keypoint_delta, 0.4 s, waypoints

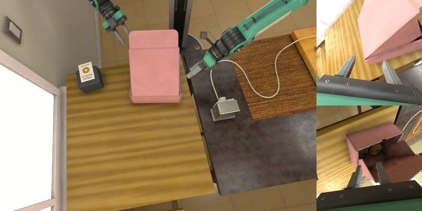R -196 710 591, 49 65 -59, 87 -42 26, 36. L 116 699 389, -68 69 -26, 32 59 74, 68. Base. Camera 1782, -5 95 31, 100 5 0

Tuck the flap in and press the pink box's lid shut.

R527447489488550574505540567 L461496444449454569519530490 B500500500
